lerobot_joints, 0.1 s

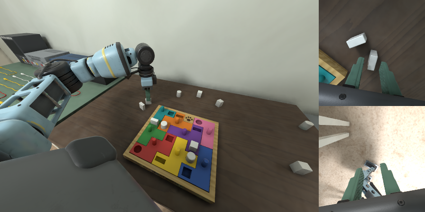R joints 121 135 -62 137 112 -104 -123, 169 -505 110, 1 1 -100, -79 -62 -1, 33. L joints 126 63 -81 97 91 -99 -9, 533 394 49, 0 0 -100, 67 74 0, 31. Torso joints 264. Base. Head 40 40. Camera 221 54 374, 58 49 -65, 64 -77 0
{"right_j1.pos": 121.2, "right_j2.pos": 135.3, "right_j3.pos": -61.8, "right_j4.pos": 136.7, "right_j5.pos": 111.6, "right_j6.pos": -104.0, "right_j7.pos": -123.1, "right_grip.pos": 30, "left_j1.pos": 126.0, "left_j2.pos": 63.3, "left_j3.pos": -80.7, "left_j4.pos": 96.7, "left_j5.pos": 91.1, "left_j6.pos": -99.5, "left_j7.pos": -8.8, "left_grip.pos": 28, "t1.pos": 264.3, "forward.pos": 0.0, "left.pos": 0.0, "turn_left.pos": 0.0, "pan.pos": 40.1, "tilt.pos": 40.5}

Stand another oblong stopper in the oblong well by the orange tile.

{"right_j1.pos": 121.2, "right_j2.pos": 135.3, "right_j3.pos": -61.8, "right_j4.pos": 136.7, "right_j5.pos": 111.6, "right_j6.pos": -104.0, "right_j7.pos": -123.2, "right_grip.pos": 30, "left_j1.pos": 124.5, "left_j2.pos": 63.4, "left_j3.pos": -80.9, "left_j4.pos": 96.5, "left_j5.pos": 90.7, "left_j6.pos": -98.1, "left_j7.pos": -9.7, "left_grip.pos": 28, "t1.pos": 264.3, "forward.pos": 0.0, "left.pos": 0.0, "turn_left.pos": 0.0, "pan.pos": 40.1, "tilt.pos": 40.5}
